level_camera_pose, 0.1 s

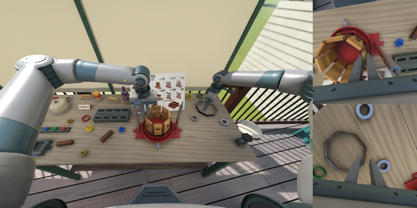R 370 584 520, 0 100 0, -65 0 -76, 28. L -61 487 372, 0 100 0, -100 0 -2, 11. Base. Head -1 46. Camera 665, 0 72 69, 100 0 0
R593646380500600500435500424028 L485622343500600500400500498011 B500500500 E500500

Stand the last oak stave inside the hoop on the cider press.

L485622343500600500400500498000
